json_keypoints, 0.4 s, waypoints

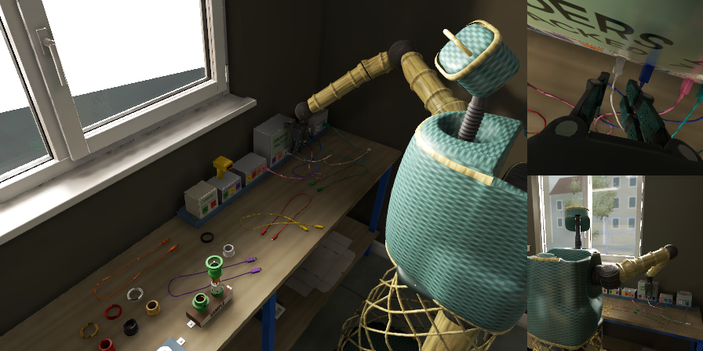R 827 -312 109, 16 0 -99, 3 -100 0, 30. Camera -108 1064 1162, 51 -62 -59, -77 -64 1
{"arm": {"points": [808.0, -312.9, 227.8, 825.9, -287.5, 109.2, 827.5, -337.5, 109.3]}}

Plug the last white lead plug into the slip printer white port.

{"arm": {"points": [741.7, -417.0, 243.0, 763.4, -400.2, 123.5, 742.6, -445.6, 123.8]}}
